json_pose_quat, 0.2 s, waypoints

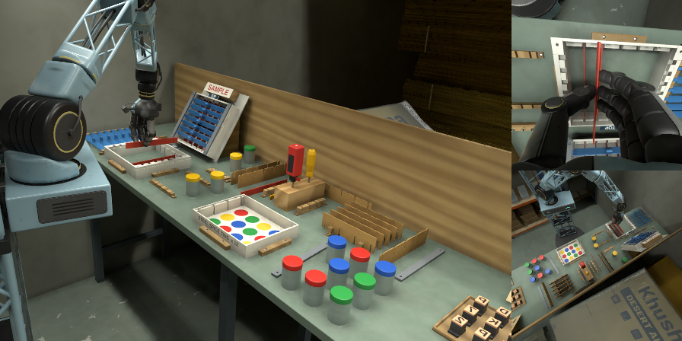R 449 634 124, -6 6 -100, -21 98 7, 0, tips 0 -12 176, 30 9 178, 0 9 178, -30 9 178. Base. Camera 17 -1020 672, 47 80 -37, 87 -48 6
{"arm": {"position": [0.449, 0.634, 0.124], "rotation": [0.027, 0.104, -0.994, -0.034], "gripper": 0.000, "thumb": [0.000, -0.012, 0.176], "index": [0.030, 0.009, 0.178], "middle": [0.000, 0.009, 0.178], "ring": [-0.030, 0.009, 0.178]}, "base": [0.000, 0.000, 0.000]}

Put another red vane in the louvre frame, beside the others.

{"arm": {"position": [0.442, 0.678, 0.117], "rotation": [0.026, 0.105, -0.993, -0.037], "thumb": [0.000, 0.001, 0.170], "index": [0.030, 0.002, 0.175], "middle": [0.000, 0.002, 0.175], "ring": [-0.030, 0.002, 0.175]}}
